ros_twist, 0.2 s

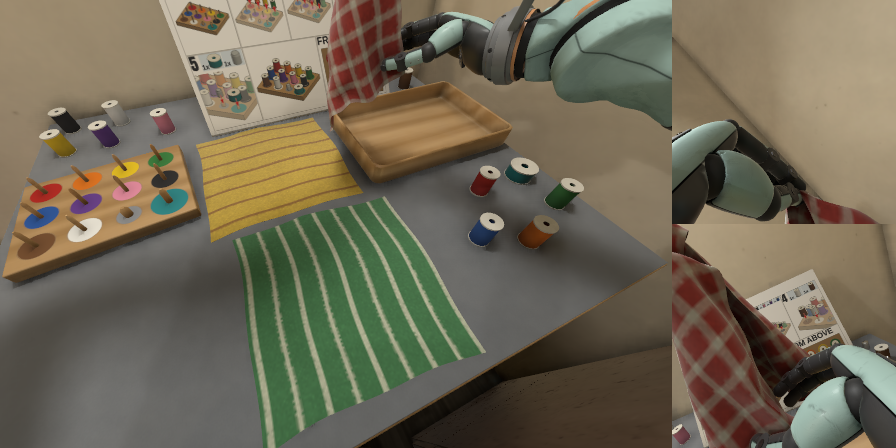R 666 -68 186, 9 93 -35, 100 -9 0, 36, tips 13 15 104, 18 63 105, 3 64 105. L 693 -29 361, 58 -51 -64, -48 42 -77, 0, tips 11 -35 104, 18 -40 105, 3 -38 105. Base. Head 0 28. Camera 304 -1 316, 60 0 -80, 0 -100 0

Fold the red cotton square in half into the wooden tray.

right_twist: {linear: {x: 0.000, y: 0.000, z: 0.000}, angular: {x: 0.00, y: 0.00, z: 0.00}}
right_gripper: {position: 0.028}
right_thumb: {thumb_x: 0.000, thumb_y: 0.009, thumb_z: 0.000}
right_index: {index_x: 0.000, index_y: -0.016, index_z: 0.000}
right_middle: {middle_x: 0.000, middle_y: -0.012, middle_z: 0.000}
left_twist: {linear: {x: 0.000, y: 0.000, z: 0.000}, angular: {x: 0.00, y: 0.00, z: 0.00}}
left_gripper: {position: 0.000}
left_thumb: {thumb_x: 0.000, thumb_y: 0.000, thumb_z: 0.000}
left_index: {index_x: 0.000, index_y: 0.000, index_z: 0.000}
left_middle: {middle_x: 0.000, middle_y: 0.000, middle_z: 0.000}
cmd_vel: {linear: {x: 0.000, y: 0.000}, angular: {z: 0.00}}
head: {pan: 0.00, tilt: 0.00}
